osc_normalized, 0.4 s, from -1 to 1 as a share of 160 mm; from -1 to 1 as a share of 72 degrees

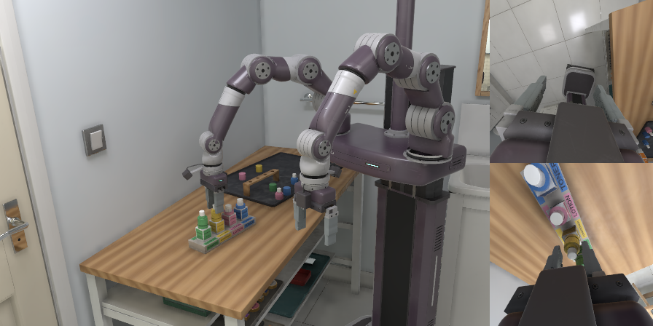R 488 -298 119, 1 -1 -100, 0 100 -1, 40. L 483 172 211, 0 0 -100, 0 -100 0, 94. Base. Camera 1182 909 742, -53 -78 -32, -82 58 -5

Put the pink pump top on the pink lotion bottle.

[-0.414, -0.135, 0.243, 0.000, 0.000, 0.290, 0.09, 0.000, 0.000, 0.000, 0.000, 0.000, 0.000, -1.00, 0.000, 0.000, 0.000]
